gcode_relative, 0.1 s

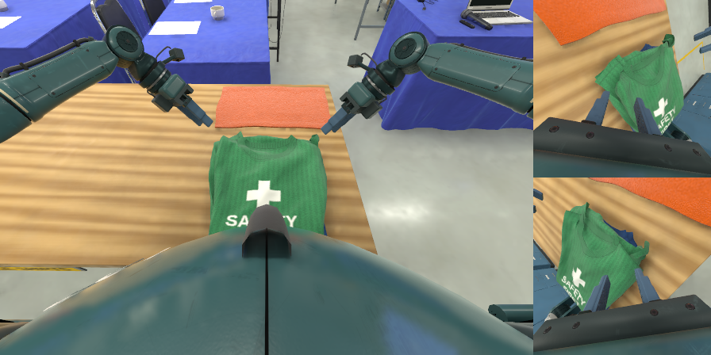R 530 -166 933, -5 54 -84, 63 -63 -45, 44. L 548 166 941, -4 -56 -83, -61 -64 46, 44. Base. Head 0 54. Camera 102 0 1304, 59 0 -81, 0 -100 0

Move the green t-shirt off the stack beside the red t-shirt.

T1 G91 G1 X0.7 Y3.5 Z0.0 A-1.7 B-1.9 C2.5 S44.1
T2 G91 G1 X0.1 Y-3.3 Z0.2 A1.7 B-1.7 C-2.5 S43.9
